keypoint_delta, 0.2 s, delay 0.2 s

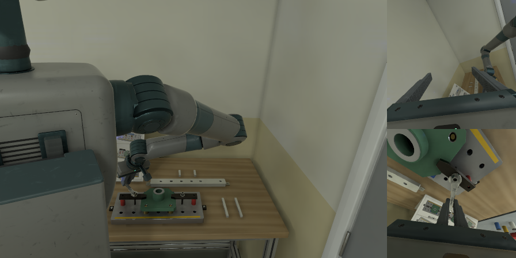R -254 711 1004, -33 84 43, -80 -1 -60, 12. L -596 190 924, 87 7 50, 44 35 -83, 128. Base. Camera 805, 2 41 91, 100 -6 0

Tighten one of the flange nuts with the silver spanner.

R504501501527500507541500532 L500500500501500500501500500 B500500500
